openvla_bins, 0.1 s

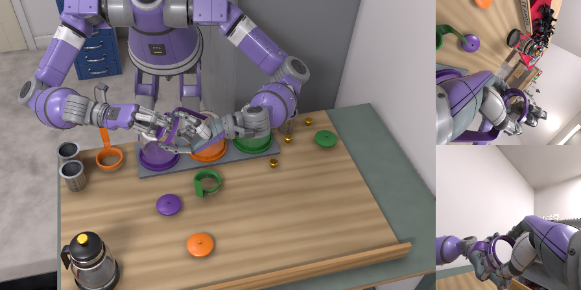R -141 -49 1157, 87 35 34, 40 -13 -91, 69, tips 15 6 125, 23 91 128, 6 89 125, -10 41 57. L -117 -40 1166, -87 -35 -35, 48 -77 -41, 77, tips 16 -1 125, 24 -94 126, 6 -92 126, -11 -43 56. Base. Camera 1125, 0 -67 -74

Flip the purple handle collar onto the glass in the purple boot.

128 128 128 128 128 128 146 128 128 128 128 128 128 128 128 128 128 128 128 128 128 128 128 128 128 210 128 129 128 128 128 128 128 128 128 128 128 128 128 128 128
